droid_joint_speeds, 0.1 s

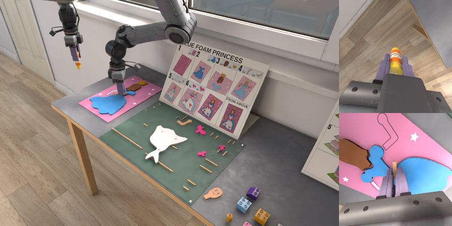R joints 31 18 -87 91 -67 -55 35, 230 -31 749, 0 0 -100, -92 -40 0, 9. L joints 63 54 -107 106 -56 -25 68, 336 283 829, -1 1 -100, -94 -35 1, 26. Torso joints 535. Base. Camera -641 -607 1391, 75 28 -60, 36 -93 0

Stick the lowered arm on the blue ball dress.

[0.35, -0.60, -0.33, -0.61, 0.04, 0.34, -1.22, 0.91, 0.00, 0.00, 0.00, 0.00, 0.00, 0.00, 0.00, 0.84, 0.000, 0.000, 0.000, 0.00]
